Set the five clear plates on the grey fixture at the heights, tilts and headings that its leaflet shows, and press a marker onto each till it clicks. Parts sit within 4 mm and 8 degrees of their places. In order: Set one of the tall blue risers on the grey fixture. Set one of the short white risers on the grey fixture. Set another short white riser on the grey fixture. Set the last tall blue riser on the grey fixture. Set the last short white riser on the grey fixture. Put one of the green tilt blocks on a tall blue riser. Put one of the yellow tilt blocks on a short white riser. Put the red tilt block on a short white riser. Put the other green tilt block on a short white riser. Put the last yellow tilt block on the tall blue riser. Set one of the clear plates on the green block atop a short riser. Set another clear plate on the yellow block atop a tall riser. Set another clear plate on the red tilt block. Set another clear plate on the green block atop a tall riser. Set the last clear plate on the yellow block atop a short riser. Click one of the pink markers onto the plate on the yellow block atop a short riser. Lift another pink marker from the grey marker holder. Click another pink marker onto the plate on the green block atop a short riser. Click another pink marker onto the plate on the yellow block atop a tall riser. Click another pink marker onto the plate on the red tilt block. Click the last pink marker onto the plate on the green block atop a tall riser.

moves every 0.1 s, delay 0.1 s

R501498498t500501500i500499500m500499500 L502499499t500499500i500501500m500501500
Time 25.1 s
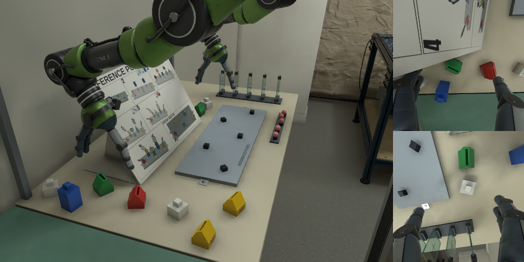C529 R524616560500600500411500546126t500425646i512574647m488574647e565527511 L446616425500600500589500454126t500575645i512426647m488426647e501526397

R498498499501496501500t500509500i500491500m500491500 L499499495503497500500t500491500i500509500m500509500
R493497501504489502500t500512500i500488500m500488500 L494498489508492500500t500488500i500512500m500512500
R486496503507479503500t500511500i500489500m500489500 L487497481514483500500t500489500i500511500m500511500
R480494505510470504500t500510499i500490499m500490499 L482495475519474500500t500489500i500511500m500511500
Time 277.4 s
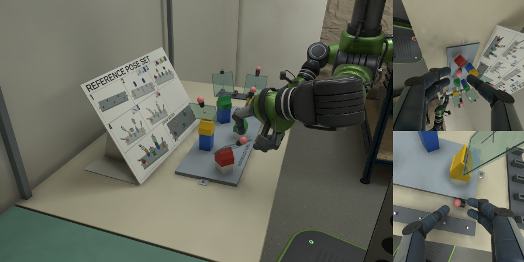C529 R577632531442579521509481598032t500475645i512524646m488524646e691562513 L533593410478579557416455530029t500524645i512478647m488477647e602567447

R491512503
R494509503
R496506502
R498504501
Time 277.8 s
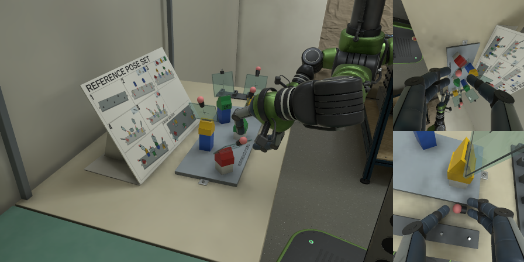C529 R574636533442579521510481598032t500475645i512524646m488524646e687563514 L533593410478579557416455530029t500524645i512478647m488477647e602567447

R499503500
hold
hold
hold
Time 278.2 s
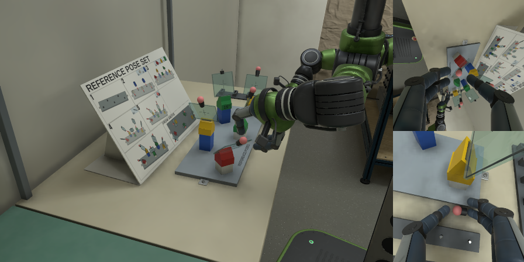C529 R573637533442579520509482598031t500476645i512524646m488524646e686564514 L533593410478579557416455530029t500524645i512478647m488477647e602567447

R499503501
R499504502t500502501i500496500m500497500
Rt500503501i500495500m500496500
Rt500504500m500496500
Rt500504500i500495500m500496500
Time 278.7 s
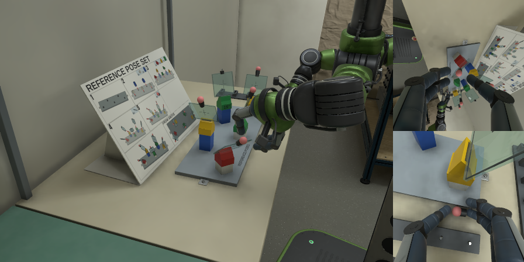C529 R573637533442579520509482598026t500478645i512521646m488521646e686564514 L533593410478579557416455530029t500524645i512478647m488477647e602567447

Rt500501500i500499500m500500501
Rt500510496i500492497m500492497
Rt500520491i500485494m500483493
Rt500524488i500482492m500479491
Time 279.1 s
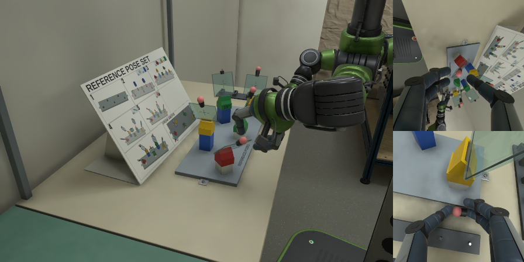C529 R573637533442579520510482598019t500482644i512515645m488520646e685564514 L533593410478579557416455530029t500524645i512478647m488477647e602567447

Rt500520491i500488495
Rt500516493i500494498m500480493
Rt500513495i500500501
Rt500512496i500502502m500480494
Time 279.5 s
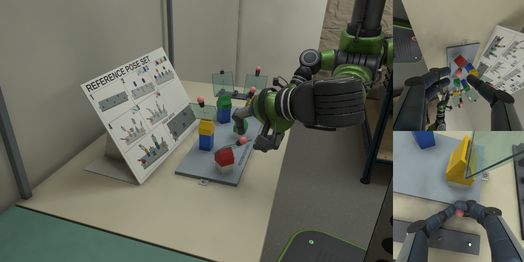C529 R573637533442579521510481598008t500487642i512501640m488522646e685564515 L533593410478579557416455530029t500524645i512478647m488477647e602567447

Rt500511497i500503502m500481494
Rt500510497
Rt500509497i500503501m500483495
R501500500t500507498i500504502m500485496
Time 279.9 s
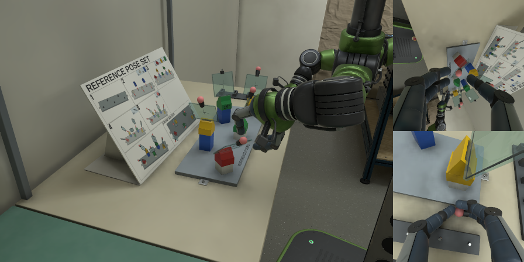C529 R573637533442579521510481598010t500486643i512504641m488522646e685564515 L533593410478579557416455530029t500524645i512478647m488477647e602567447

R501499500t500505498i500505502m500486496
R502495500m500487497
R502491499t500502499i500505501m500489497
R502487497t500499501i500506502m500491498
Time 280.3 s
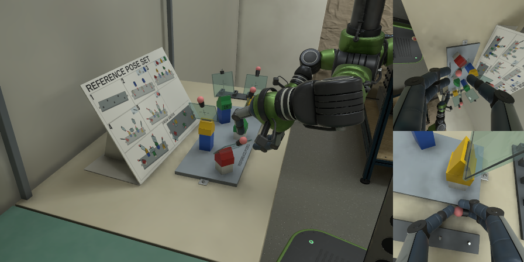C529 R573636533442579521510481598013t500484644i512508643m488521646e686564514 L533593410478579557416455530029t500524645i512478647m488477647e602567447

R501485495t500499501i500506502m500492498
R501487495t500501500
Rt500504498m500494498
Rt500506498i500499500
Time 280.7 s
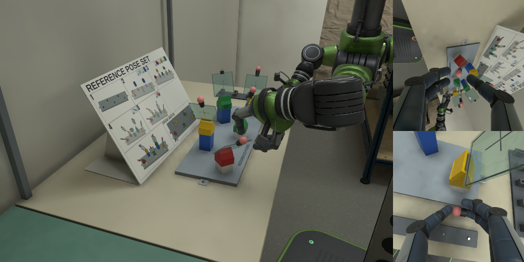C529 R573632532442579521510481598019t500481645i512514645m488519646e687563514 L533593410478579557416455530029t500524645i512478647m488477647e602567447

Ri500499500
hold
Ri500499500m500492498
R500499499
R499499495t500504499m500492498
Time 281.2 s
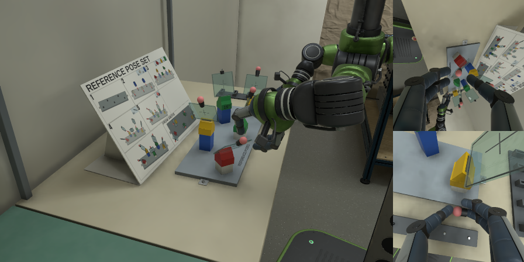C529 R573632532442579521510481598017t500482645i512513645m488520646e688563515 L533593410478579557416455530029t500524645i512478647m488477647e602567447

R497498489
R495497481m500493498
R493496473500499500500t500504499i500501500
R490496467500496500500
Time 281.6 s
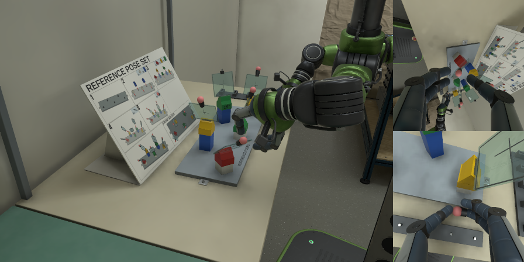C529 R572631527442579521510481598017t500482645i512513645m488519646e688563516 L533593410478579557416455530029t500524645i512478647m488477647e602567447

R486496464500492500500
R482497466500486500500m500494498
R478499470499480500500
R475500477499476500500
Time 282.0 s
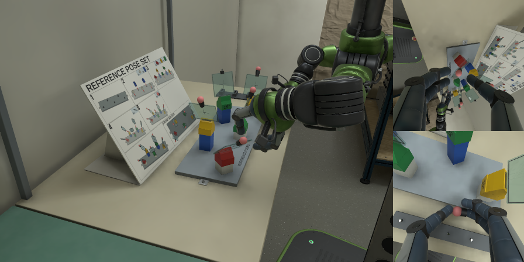C529 R567630516440579515499481598018t500481645i512514645m488519646e685564522 L533593410478579557416455530029t500524645i512478647m488477647e602567447

R473502483499474500500
R474503491500475500500t500505499i500499500m500493498
R476504497500476500500t500506498i500498499m500492497
R482506501500478500500t500505499i500499500m500493498
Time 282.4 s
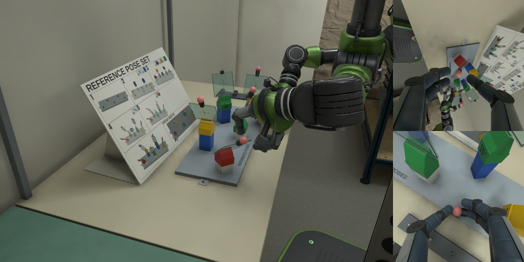C529 R558631510438579497471481594018t500482645i512513645m488519646e673567522 L533593410478579557416455530029t500524645i512478647m488477647e602567447

R487507503499480500500t500503499i500501500m500494498
R493507502499485500500
R496507502500490500500
R499506501
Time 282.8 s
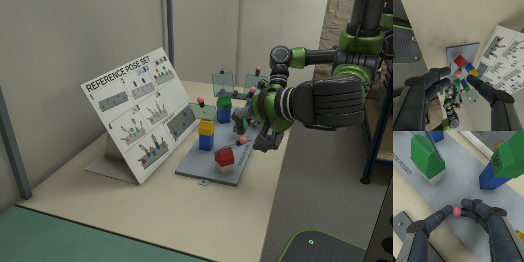C529 R553633511441578483451481585018t500481645i512514645m488519646e661568522 L533593410478579557416455530029t500524645i512478647m488477647e602567447

R500505500
R501504500500499499500t500504499i500499500m500493498
Rt500506499i500498500m500491498
Rt500507498i500496499m500489497
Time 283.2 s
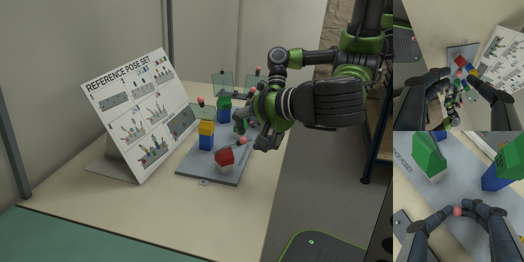C529 R553634510441579481449482584017t500482645i512514645m488520646e660568523 L533593410478579557416455530029t500524645i512478647m488477647e602567447

Rt500509497i500496498m500488496
Ri500496499m500487496
Rt500509497i500497499m500488496
Ri500499500m500488497
Rt500508498m500489497
Rt500504499m500494499
Rt500499500m500499500
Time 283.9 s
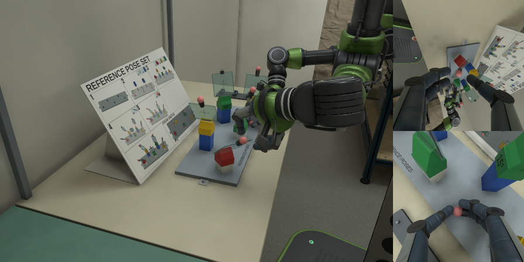C529 R553634510441579481448482584014t500483645i512509644m488520646e659568523 L533593410478579557416455530029t500524645i512478647m488477647e602567447

Rt500498500i500502500m500501500
Rt500497500i500503500m500502500
Ri500503500m500502500
hold
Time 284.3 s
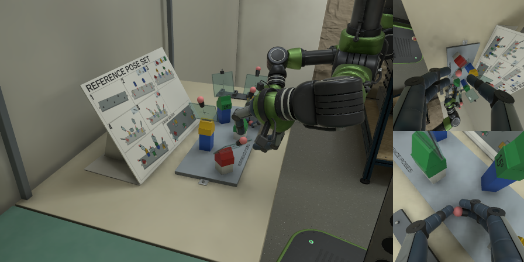C529 R553634511441579481449482584017t500482644i512510644m488522646e659568523 L533593410478579557416455530029t500524645i512478647m488477647e602567447

Rt500492501i500509501m500505500
Rt500490502i500511502m500506500
Rt500488502i500511502m500506500
Rt500488503i500507502m500501500
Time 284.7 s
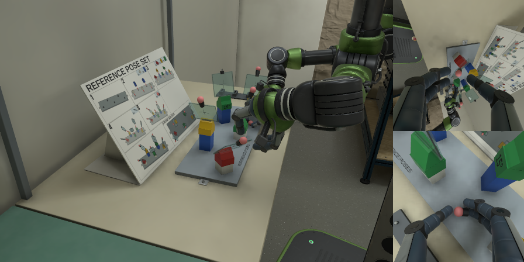C529 R552634511441579481449482584025t500481644i512519645m488527646e659568523 L533593410478579557416455530029t500524645i512478647m488477647e602567447

R502503499501500500500t500487503m500498500
Rt500487503i500502501m500497500
Rt500487502
R503504499t500487502
R505499500t500487503 L500498504499502503500
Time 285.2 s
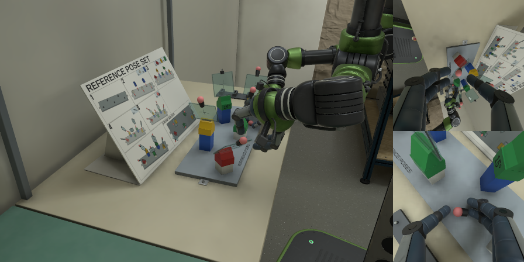C529 R552634511441578481449481584032t500476644i512524647m488525646e659568523 L533593410478579557416455530029t500524645i512478647m488477647e602567447

R509491501t500488503 L499493511499506508500
R514482501501502499500 L498488523499511514500
R517474500501503498500t500496501 L496482534498517521500
R527469501502507495500t500507499 L495479543498521527500
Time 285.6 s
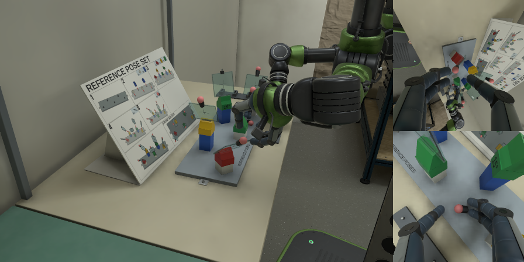C529 R555630511442579482449481584043t500464647i512524647m488525646e662568522 L532591415475577558424447537029t500524645i512478647m488477647e603566449

R539466504503513490500t500509498 L494479549498524530500
R550469514502518486500t500509498 L492482552498525531500
R557475527501522483500 L491484554498526532500
R556485542500524482500 L490486554497527532500
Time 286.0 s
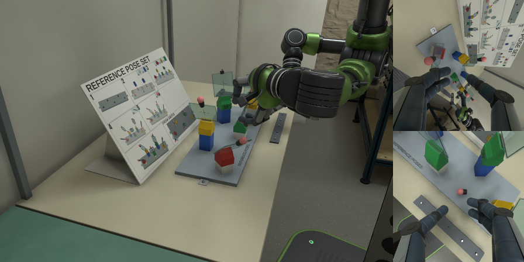C529 R568620514449586492460485591035t500473645i512524647m488525646e673567521 L530584431467569564458428555029t500524645i512478647m488477647e609565452

R551495554499525481500 L490488554497527531500
R544502562498524482500 L489491554496526531500
R538507565497523483500 L488492554495526531500
R532508560497520485500 L488494553494525532500
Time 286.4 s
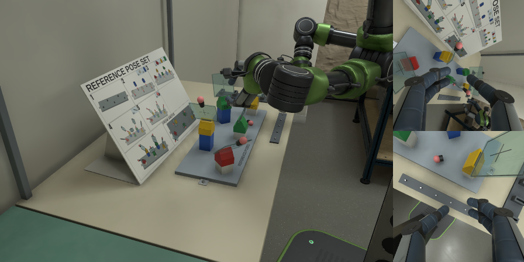C529 R586618532467595502484493599033t500474645i512524647m488525646e680565514 L526580450465559572504424565029t500524645i512478647m488477647e615565449

R525508549498516487500 L489495552493524533500
R517505534499511491500 L492497549492523533500
L495499547492522534500
L498501544492521535500
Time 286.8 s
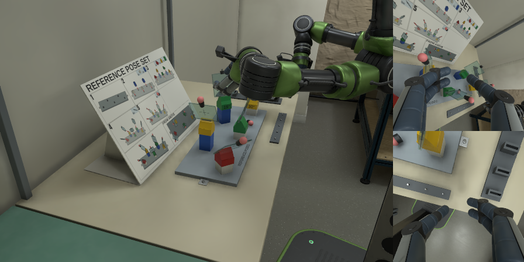C529 R594620547481598503502497600033t500474645i512524647m488525646e674566511 L523579469464551578554443562029t500524645i512478647m488477647e615565440

L501502540492520536500
L503503537492520536500
L504504535492520536500
L504505533492520535500
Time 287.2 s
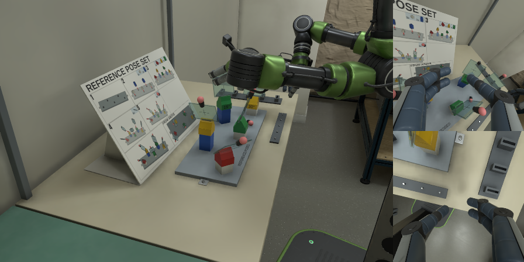C529 R595620548482598504502497600033t500474645i512524647m488525646e674566511 L523579481463544582581472551029t500524645i512478647m488477647e615566436

L505505532491521535500
L505506530491522535500
R501500500 L505506529491523535500
L504507527491524534500
